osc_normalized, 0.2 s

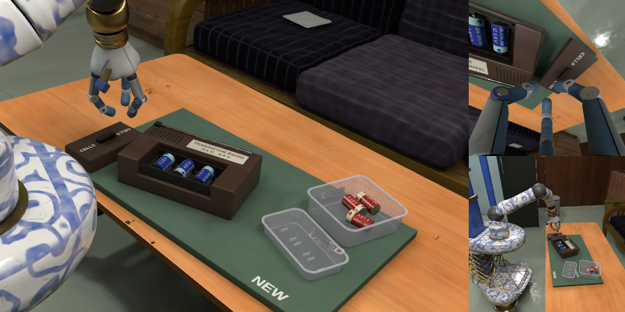R 402 387 586, 17 12 -98, -44 90 3, 28, tips 0 -23 146, 19 11 146, -19 11 147. Base. Camera 29 -635 1164, 45 72 -53, 87 -48 10

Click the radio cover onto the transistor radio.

[-0.102, 0.172, -0.114, -0.177, 0.166, -0.071, 0.58, 0.000, 0.000, 0.000, 0.000, 0.000, 0.000, 0.000, 0.000, 0.000, 0.000, 0.000, 0.000]
